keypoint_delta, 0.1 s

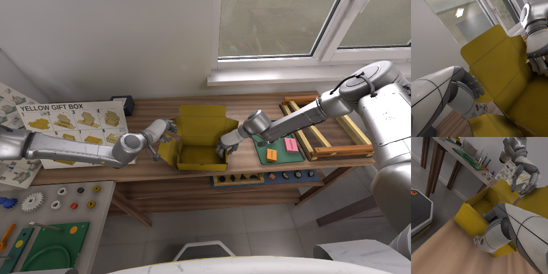R 100 678 435, -6 100 0, -98 -6 -17, 3, tips 18 44 132, 25 65 135, 7 62 134, -11 60 130. L -152 567 467, 20 89 41, -39 45 -80, 22, tips 15 -31 134, 25 -70 136, 7 -70 135, -11 -70 132. Base. Camera 701, 0 78 63, 100 0 0

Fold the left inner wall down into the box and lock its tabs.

R500501500496499499505500500t492525488i497479491m499492495r500498499 L502489481498502497501498504t500500500i500500500m500500500r500500499 B500500500
